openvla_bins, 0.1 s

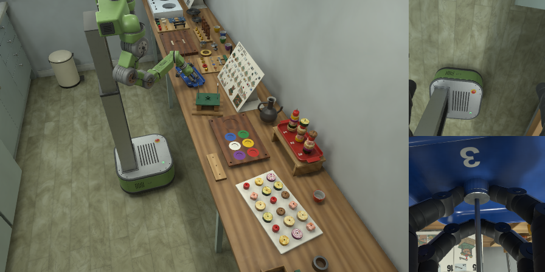R -60 -410 2181, 54 43 73, -34 -68 65, 18, tips 18 -17 146, 18 17 146, -18 6 142, -18 -5 142. L -631 -906 2496, 0 70 71, 92 -27 27, 126, tips 18 74 147, 18 -74 147, -18 -74 147, -18 74 147. Base. Camera 2141, 0 -70 -71

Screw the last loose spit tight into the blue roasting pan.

128 128 128 128 135 135 6 128 129 128 128 126 127 128 126 128 128 129 128 128 128 128 128 128 128 255 128 128 128 128 128 128 128 128 128 128 128 128 128 128 128
